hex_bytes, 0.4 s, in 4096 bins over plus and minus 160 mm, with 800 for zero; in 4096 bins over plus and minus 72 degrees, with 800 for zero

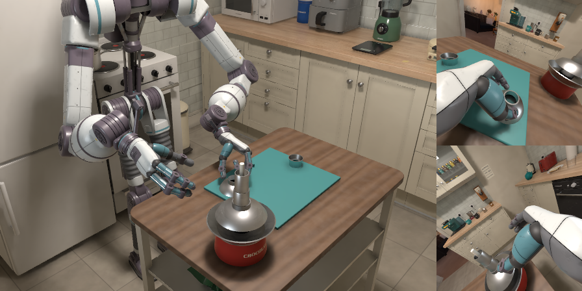R -89 632 963, 89 46 4, 5 0 -100, 100, tips 21 -3 153, 30 118 155, 6 118 155. L 50 869 1313, -15 67 -72, -98 0 20, 37, tips 22 -19 153, 21 -98 155, 9 -54 92. Base. Camera 929, -1 49 87, 100 1 0

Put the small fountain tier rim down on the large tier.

8008008008008008002998008008008008008008008008008077F9857800800800C5C7FF7CF80081185A801800800800800800800
